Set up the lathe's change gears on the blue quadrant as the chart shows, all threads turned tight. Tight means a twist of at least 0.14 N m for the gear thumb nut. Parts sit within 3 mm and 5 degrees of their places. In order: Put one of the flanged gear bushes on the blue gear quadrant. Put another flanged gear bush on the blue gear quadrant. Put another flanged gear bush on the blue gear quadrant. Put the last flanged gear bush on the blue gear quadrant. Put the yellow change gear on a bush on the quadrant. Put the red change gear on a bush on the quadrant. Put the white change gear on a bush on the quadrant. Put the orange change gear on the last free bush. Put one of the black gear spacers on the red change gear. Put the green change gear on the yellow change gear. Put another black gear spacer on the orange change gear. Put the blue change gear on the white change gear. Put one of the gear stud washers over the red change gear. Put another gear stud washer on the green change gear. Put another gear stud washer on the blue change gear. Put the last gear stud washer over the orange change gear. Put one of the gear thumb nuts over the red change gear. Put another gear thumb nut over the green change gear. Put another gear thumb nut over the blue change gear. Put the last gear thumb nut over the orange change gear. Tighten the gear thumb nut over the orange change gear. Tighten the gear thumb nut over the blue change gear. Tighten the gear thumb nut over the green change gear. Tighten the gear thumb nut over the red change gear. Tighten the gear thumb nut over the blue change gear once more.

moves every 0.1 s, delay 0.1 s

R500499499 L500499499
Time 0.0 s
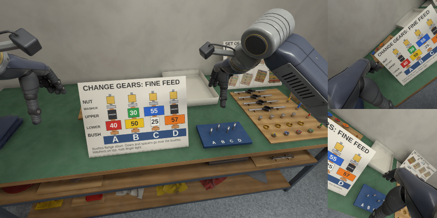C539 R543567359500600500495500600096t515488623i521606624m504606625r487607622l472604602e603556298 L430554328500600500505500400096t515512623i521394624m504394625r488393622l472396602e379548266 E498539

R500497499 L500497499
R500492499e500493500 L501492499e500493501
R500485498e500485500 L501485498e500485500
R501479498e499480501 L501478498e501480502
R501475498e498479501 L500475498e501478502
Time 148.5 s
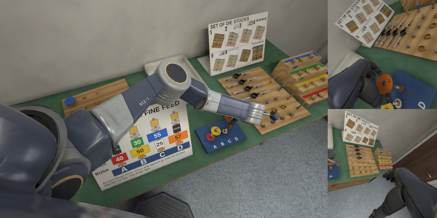C555 R632566286500600500540500592096t515488623i521606624m504606625r487607622l472604602e623568205 L579655349499600500485500401033t515486624i515421625m506455563r490457556l478458551e502570323 E524556

L506505492
L501501497
hold
hold
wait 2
L497498500
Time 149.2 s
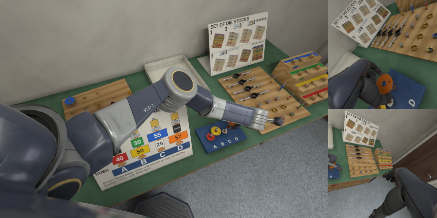C555 R632566286500600500540500592096t515488623i521606624m504606625r487607622l472604602e624568205 L582657346500600500483500401033t515486624i515421625m506455563r490457556l478458551e506572318 E524556

hold
hold
hold
L499500498
L499502498
L498504498
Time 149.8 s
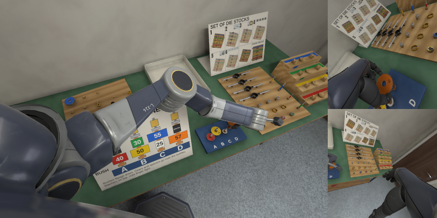C555 R632566286500600500540500592096t515488623i521606624m504606625r487607622l472604602e624568205 L582658346500600500483500401033t515486624i515421625m506455563r490457556l478458551e505572319 E524556

L498505499
L498506500
L498507500t502485498
L498508499
L498508499
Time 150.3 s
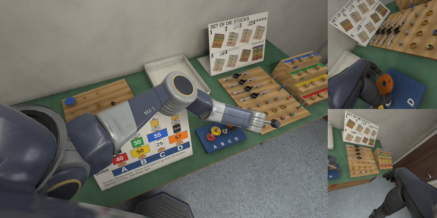C555 R632566286500600500540500592096t515488623i521606624m504606625r487607622l472604602e624568205 L581662346500600500484500401033t515486624i515421625m506455563r490457556l478458551e506574317 E524556

L499508499
L499507500
L498506499
L498506499
L498507499
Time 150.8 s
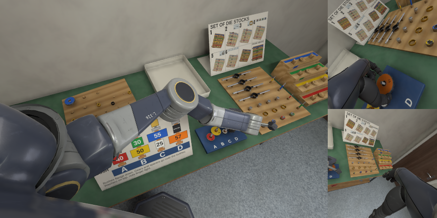C555 R632566286500600500540500592096t515488623i521606624m504606625r487607622l472604602e624568205 L581666346500600500484500401033t515486624i515421625m506455563r490457556l478458551e507577315 E524556

L498507500
L498505499
L498503499
hold
hold
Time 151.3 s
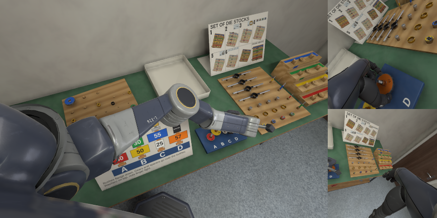C555 R632566286500600500540500592096t515488623i521606624m504606625r487607622l472604602e624568205 L581670346500600500483500401033t515486624i515421625m506455563r490457556l478458551e508580313 E524556

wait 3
L498500499
hold
hold
Lt500492499i501508499
Lt500501500i500501500
Lt500502500i500499500
Lt500503500i500497500
Lt500503500i500496500
Lt500505500i500495500m500501503r500501502l500501501
Lm500501507r501503503l501502505
Lt500504500i501497500m500502507r500501505l500501503
Lm500500506r500501503l501501505
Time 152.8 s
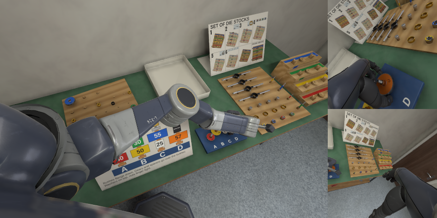C555 R632566286500600500540500592096t515488623i521606624m504606625r487607622l472604602e624568206 L581670346500600500484500401042t515492624i515415625m506456568r490459558l478460554e508580313 E524556

Li500498500m500500504r500499504l501501504
L499497500t499501500m500500503r500499504
L499491500t499500500m500500502l500500502
L499481500t500499500i500501500r500500502l500500501e499487508
L498472499t500498500i500502500r500501501e497481513
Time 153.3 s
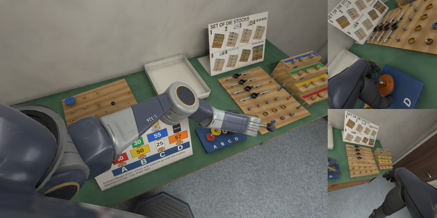C555 R632566286500600500540500592096t515488623i521606624m504606625r487607622l472604602e624568205 L581668346500600500483500401044t515494624i515413625m506456574r490458564l479461559e507579313 E524556

L498471499r500501501e495482513
L498477500t500499500r500501501e497487509
L499485500
L499493499
hold
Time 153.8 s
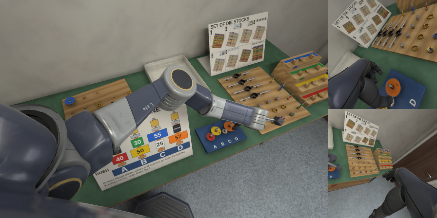C555 R632566286500600500540500592096t515488623i521606624m504606625r487607622l472604602e624568205 L582656346500600500483500401042t515492624i515415625m506456574r490460566l479461559e505571319 E524556

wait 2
Li500499500
Lt500505501i500494501
Lt500512500i500487500
Lt500517499i500484499
Lt500514498i500487498
hold
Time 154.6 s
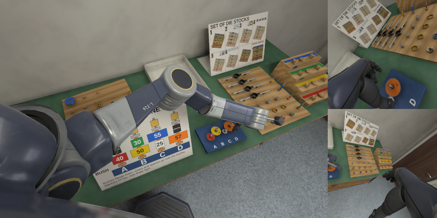C555 R632566286500600500540500592096t515488623i521606624m504606625r487607622l472604602e624568205 L581656346500600500483500401060t515504625i515401625m506456574r490460566l479461559e505571319 E524556

hold
hold
hold
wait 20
L496494501t500487501i500508501
L493488505500501500500t500484500i500512501
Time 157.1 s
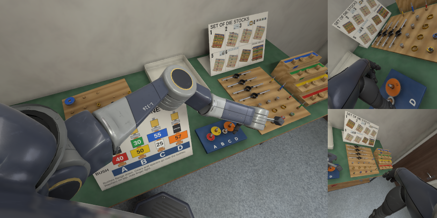C555 R632566286500600500540500592096t515488623i521606624m504606625r487607622l472604602e624568205 L581656346500600500483500401070t515511623i515396624m506456574r490460566l479461559e505571319 E524556

L486482511500503500500t500485496i500511500
L479479517500504500500t500489490i500507498
L471477524500505500500t501489484i500509487e469482525
L466477528500507500500t501490487i501512482e461480526
L462478529500508500500t501488492i501510485e458481524
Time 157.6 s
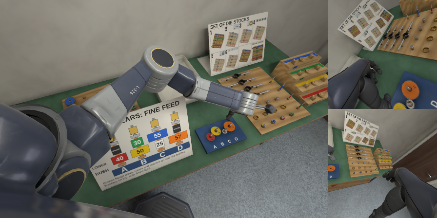C555 R631566286500600500540500592096t515488623i521606624m504606625r487607622l472604602e624568205 L571646356500600501477501403035t516486611i515417618m506456574r490460566l479461559e494564329 E524556

L460480528500507500500t501491498i502510494e455483520
L459482527500507500500t500500499i500501499e453485516
L458485526499508500500t500499499i500503499m500500499r500500499l500500499e454486512
Re500499502 L457486525499508500500t500499500i500504500m500500501r500500501l500500501e454487508
L456488525500508500500m500500501r500500501e454488505
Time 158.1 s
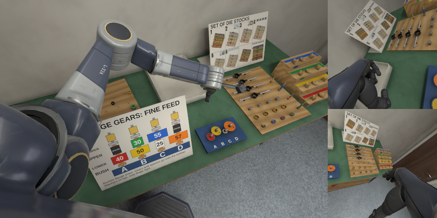C555 R632566285500600500540500592096t515488623i521606624m504606625r487607622l472604602e624569205 L550636371500600501463500407022t516478606i517427607m506456574r490460565l478461559e469555339 E524556

L454491523500508500500i500500501e455490501
L453492522500508500500t500497499i500502499m500500499r500500499l501500499e455491498
L452495520499508500500t500499500i500501500m500500499r500500499l501500500e456493495
L451498518499507500500t500499500i500503499l500500499e460494493
L450500516500507500500i500500501m500500501l500501500e462495491
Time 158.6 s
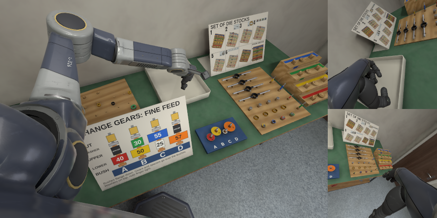C555 R632566285500600500540500592096t515488623i521606624m504606625r487607622l472604602e624569205 L525632383500600500449500414017t517475606i517431607m506456574r490460566l479461559e444549339 E524556

L450502514500507500500i500499500e464495489
L449505511500506500500r500500501e467497488
L449508509500505500500t500501500e467501486
L450509507500504500500l500499500e468507485
L450512504500503500500e468512483
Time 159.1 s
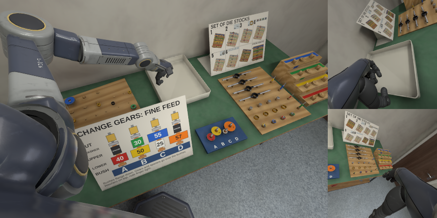C555 R632566285500600500540500592096t515488623i521606624m504606625r487607622l472604602e624568205 L498635390500600500440500420017t517475606i517430607m506456575r490460566l479462559e424546333 E524556

L450515502500503500500e469516482
L451517500e472517481
L452518498e474520479
L452519496500500500500e475523477
L453520495500499500500e478524476
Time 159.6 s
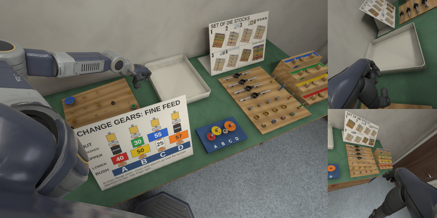C555 R632566286500600500540500592096t515488623i521606624m504606625r487607622l472604602e624568205 L471644390500600500437500422018t517476606i517430607m506456575r490460566l479461559e408555322 E524556

L454523494500498500500e482525477
L454523494500496500500
L454523493500495500500
L455523493500494501500
L457523493500493501500
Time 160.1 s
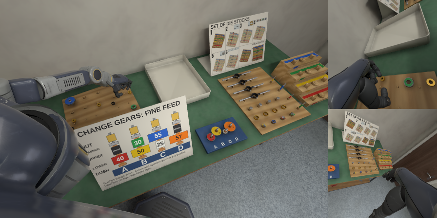C555 R632566286500600500540500592096t515488623i521606624m504606625r487607622l472604602e624568205 L446657388500600500443500418018t517476606i517430607m506456575r490460566l479461559e397568308 E524556

L462521493500493500500e495516483
L469516495500494500500
L477511497500495500500
L485508497500496500500
L493504498
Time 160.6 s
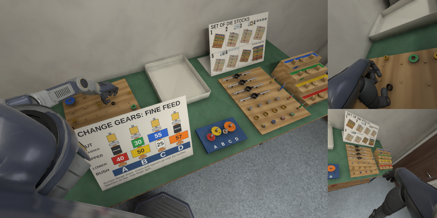C555 R632566286500600500540500592096t515488623i521606624m504606625r487607622l472604602e625568206 L429666385500600500452500412018t517476606i517430607m506456575r490460566l479461559e395577299 E524556

hold
hold
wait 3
L501498499
hold
hold
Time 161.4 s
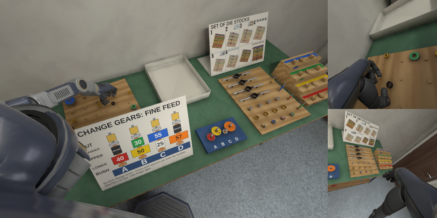C555 R632566286500600500540500592096t515488623i521606624m504606625r487607622l472604602e624568205 L428667385500600500453500412018t517476606i517430607m506456575r490460566l479461559e395578298 E524556

L500500499
hold
L500503499
L499510499
L499514500
L500516500
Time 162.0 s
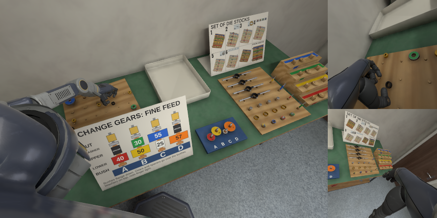C555 R632566286500600500540500592096t515488623i521606624m504606625r487607622l472604602e624568206 L428669385500600500453500412018t517476606i517430607m506456575r490460566l479461559e395579298 E524556

L500515499
L500513499
L499509499
L500506499
L500503499
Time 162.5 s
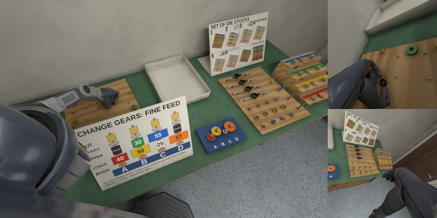C555 R632566286500600500540500592096t515488623i521606624m504606625r487607622l472604602e624568205 L428676385500600500453500412018t517476606i517430607m506456575r490460566l479461559e399586298 E524556

hold
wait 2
Lt501495500i501505500
hold
Li501505500
Li500505500
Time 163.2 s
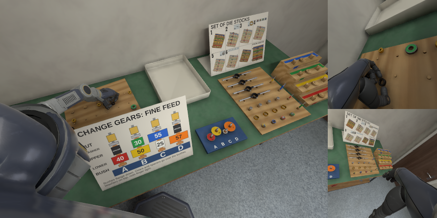C555 R632566286500600500540500592096t515488623i521606624m504606625r487607622l472604602e624568205 L428677385500600500453500412012t517472606i518434608m506456575r490460566l479461559e399587298 E524556

Lt500499500i500505500
Lt500498500i500505500
Lt500501500i500501500
Lt500499499i500502499m500500499r500500499l500500499
Lt501496498i501504497m500500497r500500497l500500497
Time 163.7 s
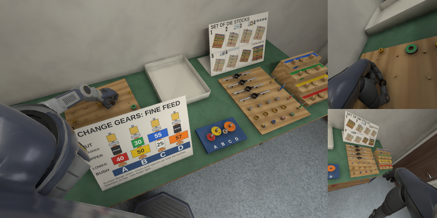C555 R632566286500600500540500592096t515488623i521606624m504606625r487607622l472604602e624568206 L428677385500600500453500412008t517471607i518439608m506456575r490460566l479461559e399587298 E524556

Lt501494498i501505497l501500497
L500496499m500500497r500500497
L500490499t500494498i501507498m500500497r500500497l501499498e495489502
L500480499m500500497r500500497l501500498
L500470499i501507497m500500497r500500497l500500498
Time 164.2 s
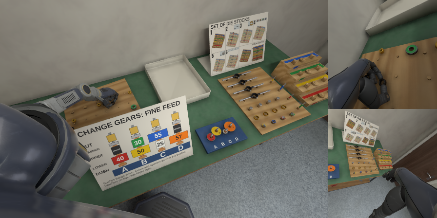C555 R632566286500600500540500592096t515488623i521606624m504606625r487607622l472604602e624568205 L428675385500600500453500412007t518469606i518439608m506456570r490460562l479460556e398585298 E524556

L509465502500502500500
L524466507500504500500m500500497r500499497l500500498e498472516
L537469510500506500500e504471523
L543472511500506500500m500500497r500499498l500499498
L545475510500505500500
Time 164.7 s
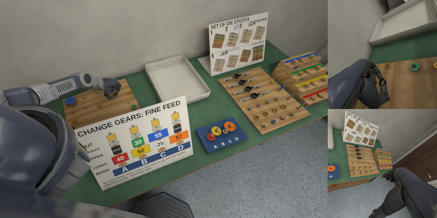C555 R632566286500600500540500592096t515488623i521606624m504606625r487607622l472604602e625568206 L437659388500600500449500414006t518469607i518439608m506456566r490459558l479460553e396571304 E524556

L545477509500505500500m500499498r499499498
L546479508500504500500e518480526
L547480507500503499500m500499499r500499499l500499499e523478529
L548481505e524479526
L548482504500501500500e527480525
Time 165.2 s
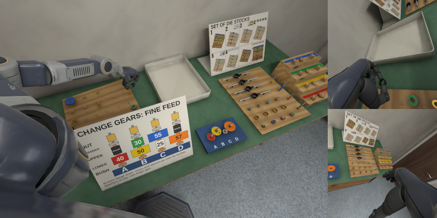C555 R632566286500600500540500592096t515488623i521606624m504606625r487607622l472604602e624568205 L462647393500600500442500419007t518469607i518439608m506455563r490458556l478459551e404559319 E524556

L548483503
L549484501501499500500
L549485499501498500500
L549486497500497500500e536487519
L549488495500496500500e538487517
